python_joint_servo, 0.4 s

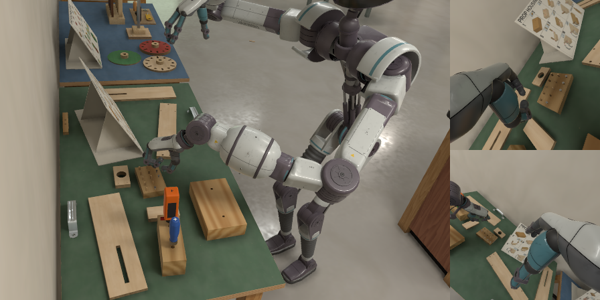R joints 101 62 -45 124 -107 102 -128, 611 -279 1291, 0 0 -100, 100 0 0, 119, tips 21 -14 152, 30 130 154, 6 130 155. L joints 82 28 -63 88 54 -58 4, 843 -6 944, 15 2 -99, -68 73 -9, 4, tips 24 -40 133, 26 -76 135, 9 -54 93. Torso joints 488. Base. Camera 1322 1001 1888, -48 -64 -60, -85 51 13
right.servo_j([1.757, 1.075, -0.783, 2.159, -1.870, 1.777, -2.241])
right.gripper.move(0.119)
right.move_thumb(0.021, -0.014, 0.152)
right.move_index(0.030, 0.130, 0.154)
right.move_middle(0.006, 0.130, 0.155)
left.servo_j([1.439, 0.491, -1.095, 1.530, 0.935, -1.018, 0.068])
left.gripper.move(0.004)
left.move_thumb(0.024, -0.040, 0.133)
left.move_index(0.026, -0.076, 0.135)
left.move_middle(0.009, -0.054, 0.093)
torso.move(0.488)
base.move(0.000, 0.000, 0.000)

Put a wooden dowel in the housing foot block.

right.servo_j([1.758, 1.075, -0.782, 2.161, -1.869, 1.777, -2.238])
left.servo_j([1.399, 0.375, -1.124, 1.338, 0.919, -0.889, -0.053])
left.move_index(0.027, -0.076, 0.136)
left.move_middle(0.009, -0.054, 0.094)
